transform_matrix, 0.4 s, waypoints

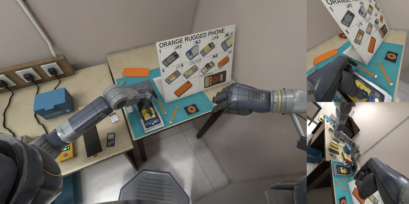R 349 -172 222, 23 40 -89, 11 90 43, 0, tips 21 44 80, 17 48 124, 6 43 74, -10 40 66, -22 39 60. L 456 43 50, -6 -42 -90, -99 15 0, 59, tips 15 4 124, 15 -97 125, 7 -43 74, -10 -40 66, -21 -39 59. Base. Head 6 56. Camera 103 7 604, 55 6 -83, 11 -99 0
right matrix: -0.968 0.110 0.227 0.349 0.194 0.897 0.396 -0.172 -0.160 0.427 -0.890 0.222; gripper: 0.000; thumb: 0.021 0.044 0.080; index: 0.017 0.048 0.124; middle: 0.006 0.043 0.074; ring: -0.010 0.040 0.066; little: -0.022 0.039 0.060
left matrix: -0.135 -0.989 -0.063 0.456 -0.894 0.149 -0.423 0.043 0.428 -0.001 -0.904 0.050; gripper: 0.059; thumb: 0.015 0.004 0.124; index: 0.015 -0.097 0.125; middle: 0.007 -0.043 0.074; ring: -0.010 -0.040 0.066; little: -0.021 -0.039 0.059
base: 0.000 0.000 0.000
head: 0.106 0.979

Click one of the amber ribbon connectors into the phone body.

right matrix: -0.968 0.110 0.227 0.350 0.195 0.897 0.396 -0.172 -0.160 0.428 -0.890 0.222; thumb: 0.021 0.044 0.081; middle: 0.006 0.043 0.075
left matrix: 0.255 -0.958 0.131 0.464 -0.869 -0.287 -0.404 0.035 0.424 -0.011 -0.905 0.048; middle: 0.007 -0.043 0.075; little: -0.021 -0.040 0.060
base: 0.000 0.000 0.001
head: 0.103 0.977
